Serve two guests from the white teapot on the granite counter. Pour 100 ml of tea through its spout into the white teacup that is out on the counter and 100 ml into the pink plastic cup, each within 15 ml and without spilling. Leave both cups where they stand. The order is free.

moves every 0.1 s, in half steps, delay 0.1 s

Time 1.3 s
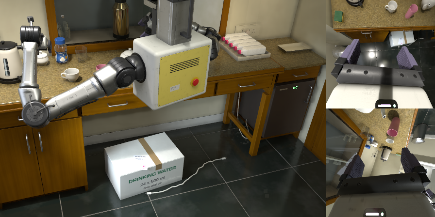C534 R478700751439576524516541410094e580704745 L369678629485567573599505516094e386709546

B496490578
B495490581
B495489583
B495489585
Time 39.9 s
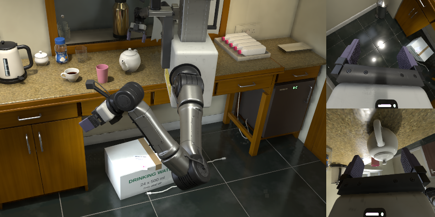C534 R469744819486588455595500469094e513677771 L448678499430567524537505593094e532709472

hold
hold
hold
hold
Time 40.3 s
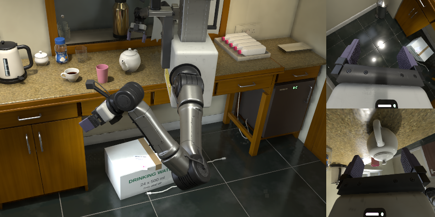C534 R470744819486588455595500469094e513677771 L448678499430567524537505593094e532709472

hold
hold
hold
hold
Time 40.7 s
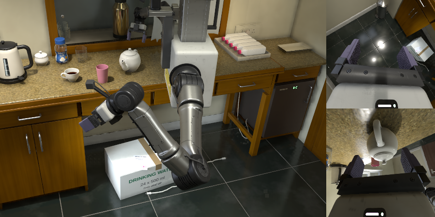C534 R470744819486588455595500469094e513677771 L448678499430567524537505593094e532709472

hold
hold
hold
hold
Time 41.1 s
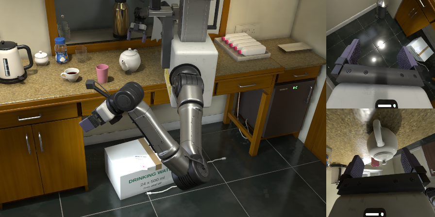C534 R470744819486588455595500469094e513677771 L448678499430567524537505593094e532709472

hold
hold
hold
hold
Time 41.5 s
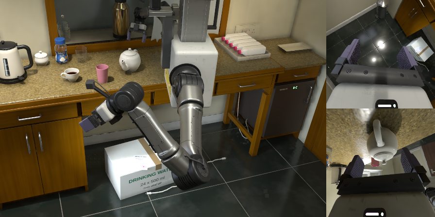C534 R470744819486588455595500469094e513677771 L448678499430567524537505593094e532709472

done
